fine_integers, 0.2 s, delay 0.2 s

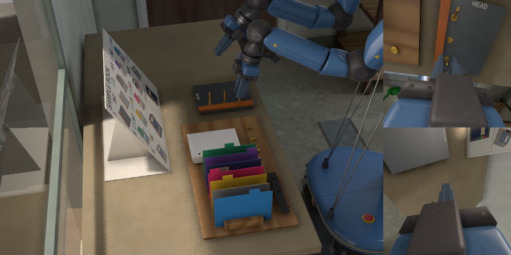R 604 -162 109, 64 6 -77, 77 1 64, 0. L 565 9 53, 25 0 -97, 0 -100 0, 20. Base. Camera 877 1413 1109, -8 -76 -64, -99 14 -5
60382,-16243,10939,18103,18599,7204,0,56497,923,5326,31113,24,4029,2042,0,0,0

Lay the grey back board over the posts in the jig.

60387,-16244,10937,18104,18597,7207,0,56507,921,7281,31110,22,4159,1442,4,-11,-3
